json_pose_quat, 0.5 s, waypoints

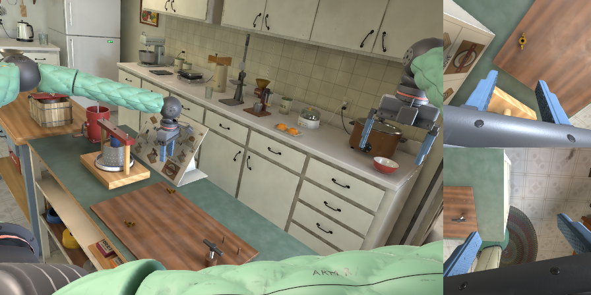R 740 -573 514, 0 0 -100, 0 -100 0, 110. L 879 166 178, -1 0 -100, -99 -17 1, 56. Base. Camera -30 -499 749, 83 38 -41, 48 -87 15
{"right": {"position": [0.740, -0.573, 0.514], "rotation": [0.001, 1.000, 0.000, 0.000], "gripper": 0.110}, "left": {"position": [0.879, 0.166, 0.178], "rotation": [0.004, 0.764, -0.645, 0.000], "gripper": 0.056}, "base": [0.000, 0.000, 0.000]}

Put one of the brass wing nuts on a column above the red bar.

{"right": {"rotation": [0.001, 1.000, 0.000, -0.001]}, "left": {"position": [0.879, 0.127, 0.064], "rotation": [0.000, 0.808, -0.589, 0.000]}}
